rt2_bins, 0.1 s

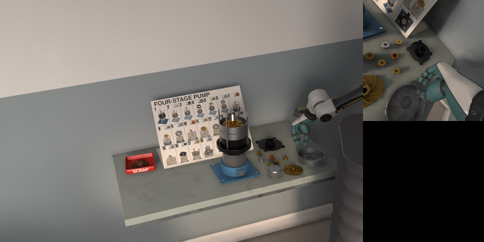R 246 -553 60, -14 14 -98, 70 -68 -20, 17, tips 15 30 124, 24 63 125, 6 62 125, -10 41 66, -21 39 60. Base. Camera 247 947 880, 31 -85 -43, -95 -30 -9

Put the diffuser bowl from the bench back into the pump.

0 128 129 123 128 128 128 210 128 128 128 128 128 128 128 128 128 128 128 128 128 128 128 128 128 128
